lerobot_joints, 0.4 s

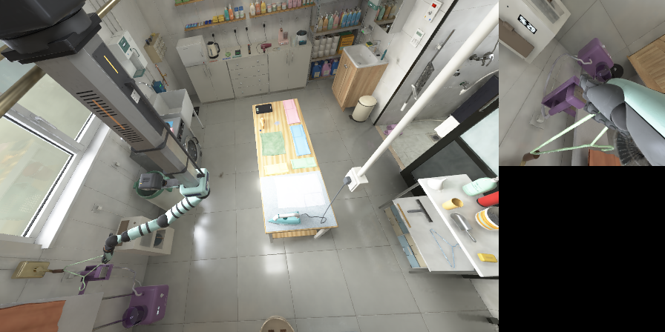R joints -28 70 49 0 -67 -159, 776 381 1138, 96 26 -6, -13 26 -96, 0, tips 54 100 78, 23 54 74, 5 53 78, -12 52 75, -29 49 70. Torso joints 186. Base. Camera -490 548 2382, 9 -53 -84, -99 6 -14
{"j1.pos": -27.8, "j2.pos": 70.4, "j3.pos": 48.6, "j4.pos": 0.0, "j5.pos": -67.3, "j6.pos": -159.0, "grip.pos": 0, "thumb_x.pos": 53.7, "thumb_y.pos": 100.3, "thumb_z.pos": 78.0, "index_x.pos": 22.5, "index_y.pos": 54.3, "index_z.pos": 74.5, "middle_x.pos": 5.0, "middle_y.pos": 52.6, "middle_z.pos": 78.0, "ring_x.pos": -12.2, "ring_y.pos": 52.0, "ring_z.pos": 74.6, "little_x.pos": -29.2, "little_y.pos": 49.0, "little_z.pos": 69.7, "t1.pos": 186.3, "forward.pos": 0.0, "left.pos": 0.0, "turn_left.pos": 0.0}

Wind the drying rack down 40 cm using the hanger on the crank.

{"j1.pos": -29.5, "j2.pos": 71.7, "j3.pos": 43.0, "j4.pos": 3.3, "j5.pos": -59.0, "j6.pos": -158.7, "grip.pos": 0, "thumb_x.pos": 54.6, "thumb_y.pos": 100.4, "thumb_z.pos": 78.0, "index_x.pos": 22.5, "index_y.pos": 54.0, "index_z.pos": 74.4, "middle_x.pos": 5.0, "middle_y.pos": 52.3, "middle_z.pos": 78.4, "ring_x.pos": -12.1, "ring_y.pos": 51.6, "ring_z.pos": 75.2, "little_x.pos": -29.2, "little_y.pos": 49.0, "little_z.pos": 69.6, "t1.pos": 186.4, "forward.pos": 0.1, "left.pos": 0.0, "turn_left.pos": 0.0}
